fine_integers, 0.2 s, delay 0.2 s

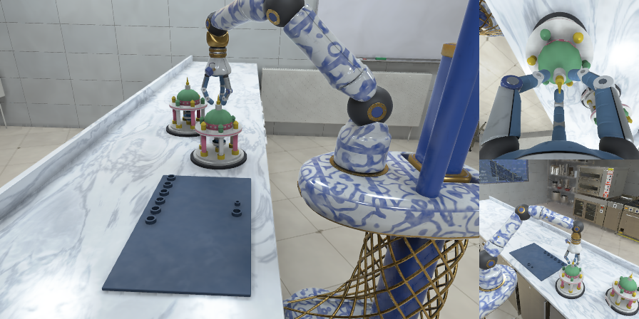R 484 -289 223, -1 -1 -100, 73 -69 0, 34, tips 0 -25 146, 22 12 147, -22 13 147. Base. Camera 389 849 509, 1 -91 -41, -100 -2 2
48414,-28904,22323,28777,12418,-253,3402,0,-2489,14640,2154,1231,14676,-2200,1254,14708,0,0,0

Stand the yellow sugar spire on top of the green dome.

48407,-28869,23870,28777,12419,-254,3458,0,-2471,14639,2202,1242,14674,-2235,1288,14706,-2,-3,0
